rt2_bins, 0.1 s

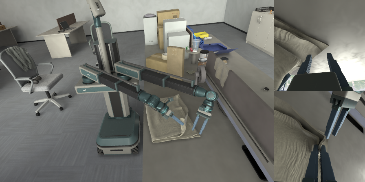R 639 604 75, 15 71 -68, 84 27 47, 5. L 677 696 43, 40 -41 -82, 65 76 -6, 38. Camera 1442 432 848, -84 -10 -53, -5 99 -10

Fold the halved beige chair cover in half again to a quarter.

0 128 128 128 128 128 128 255 128 128 127 129 130 128 134
